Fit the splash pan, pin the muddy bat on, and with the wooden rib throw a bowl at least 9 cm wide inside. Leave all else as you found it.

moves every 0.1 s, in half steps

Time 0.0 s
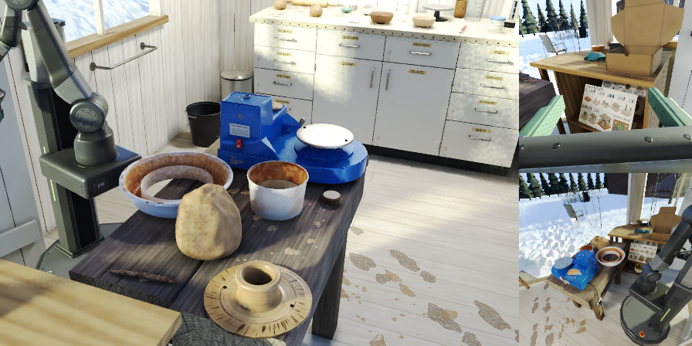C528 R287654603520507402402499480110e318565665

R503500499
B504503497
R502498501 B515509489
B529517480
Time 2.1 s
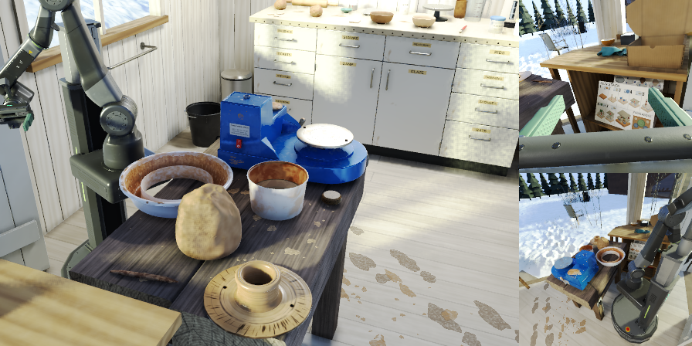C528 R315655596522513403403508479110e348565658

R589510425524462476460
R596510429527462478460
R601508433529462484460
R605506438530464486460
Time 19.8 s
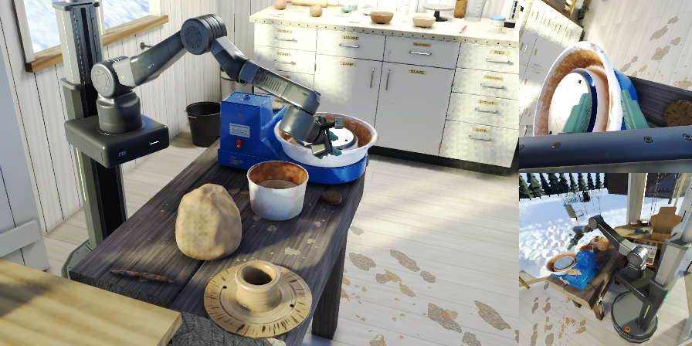C528 R562660594558554560517565426038e463583611

R471420448492506485500
R480428440484512471500
R486438432477518463500
R484442426472524463500
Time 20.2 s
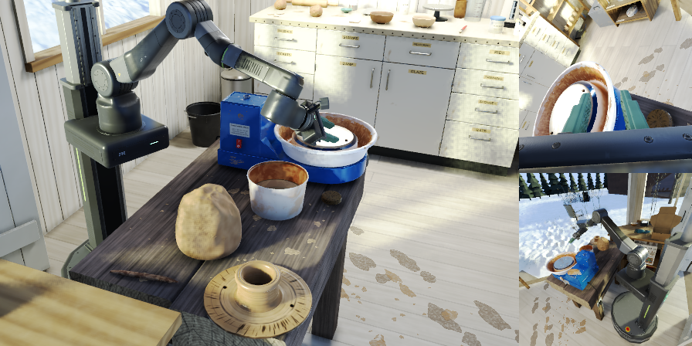C528 R558645581573548549521552417038e453571609

R477444423468526465500
R468446420465528468500
R460448416464530474500
R450450415463532480500
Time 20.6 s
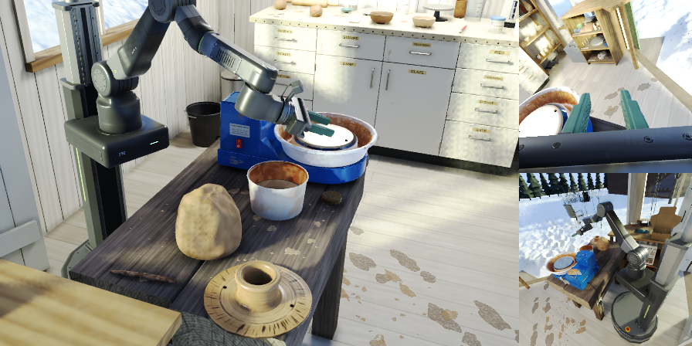C528 R552633563590538521511525404038e442561609

R440456417460532486500
R428460417460534490500
R418464419462536496500
R409470423462538503500
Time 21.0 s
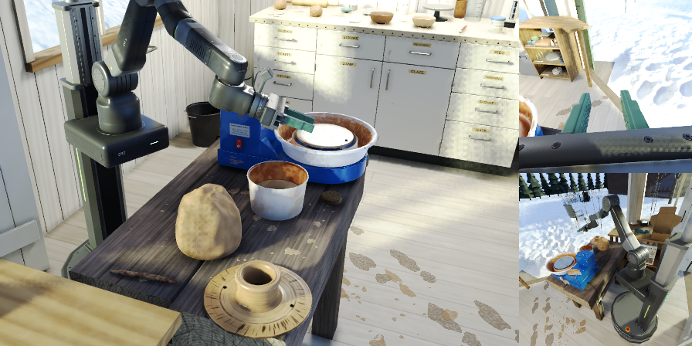C528 R537625545594532486487496401038e431551611

R401476430462538507500
R394482440466536514500
R388488446470536518500
R384492455473534522500
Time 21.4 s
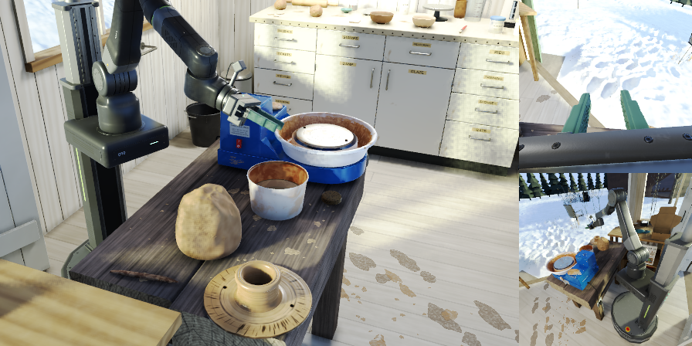C528 R514621531582532453463469413038e419542616

R380496462475532525500
R379500473481532528500
R385506483484530530500
R413506493490522524500
